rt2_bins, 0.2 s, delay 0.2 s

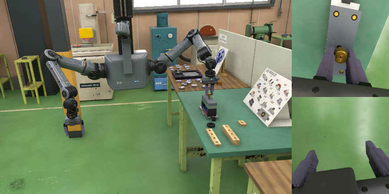R 362 -393 782, 0 0 -100, 0 -100 0, 94. L 349 530 974, 0 0 -100, -8 -100 0, 25. Base. Camera 1852 -91 1574, -93 11 -36, 14 99 -4

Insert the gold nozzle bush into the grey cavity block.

0 128 128 128 128 128 128 0 128 128 127 128 128 128 255 128 128 128
